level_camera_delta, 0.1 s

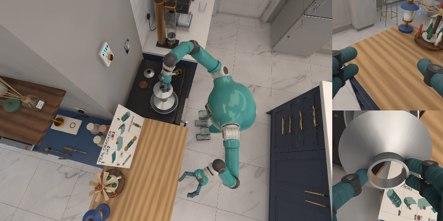R -45 890 475, -20 97 -14, 39 -6 -92, 44, tips 0 -31 145, 12 30 147, -12 30 146. L 85 976 -140, -80 32 -51, -54 1 84, 74, tips 0 46 146, 12 -45 146, -12 -45 147. Base. Camera 2135, -3 95 33, 100 3 0

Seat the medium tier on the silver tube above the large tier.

R499521500500500499485t500510498i500493499m500493499 L500500500500500500501t500500500i500499500m500500500
